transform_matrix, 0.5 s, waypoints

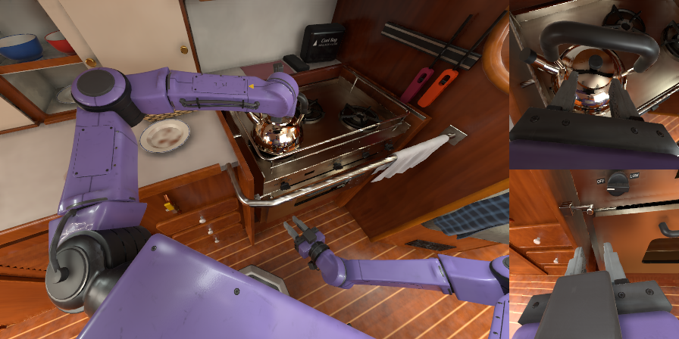R 373 -17 780, 55 76 -34, 81 -58 0, 32. L 618 144 1069, 70 12 -71, 17 -99 0, 50. Camera 117 28 1437, 54 22 -81, 38 -92 0
right matrix: 0.201 0.811 0.549 0.373 0.280 -0.585 0.761 -0.017 0.939 0.001 -0.344 0.780; gripper: 0.032
left matrix: 0.697 0.172 0.697 0.618 0.123 -0.985 0.120 0.144 0.707 0.002 -0.707 1.069; gripper: 0.050

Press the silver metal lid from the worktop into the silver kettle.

right matrix: 0.201 0.811 0.549 0.373 0.280 -0.585 0.761 -0.017 0.939 0.001 -0.345 0.780
left matrix: 0.700 0.174 0.693 0.565 0.122 -0.985 0.123 0.134 0.704 -0.002 -0.711 1.083
